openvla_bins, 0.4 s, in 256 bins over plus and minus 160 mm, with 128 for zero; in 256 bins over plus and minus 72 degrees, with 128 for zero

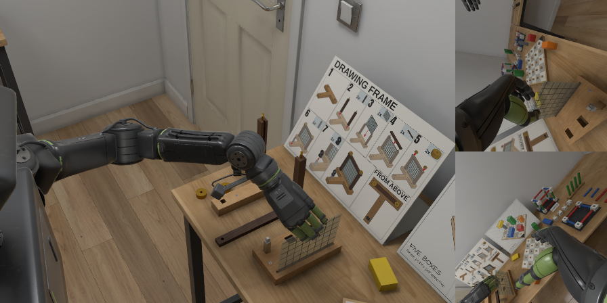R 173 286 725, 17 -35 92, 93 38 -3, 96, tips 15 -12 123, 21 106 124, 4 106 125, -13 107 122, -28 104 102. L 167 162 1152, 53 45 72, -36 -64 68, 30, tips 15 -24 124, 21 -69 125, 4 -69 125, -13 -69 122, -27 -72 109. Base. Camera 1052, -1 -74 -68

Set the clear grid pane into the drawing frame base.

128 128 128 128 128 128 255 128 128 128 128 128 128 128 128 128 128 128 128 128 128 128 138 138 141 127 129 128 39 128 124 128 128 132 128 128 133 128 128 133 128 128 133 128 128 128 128
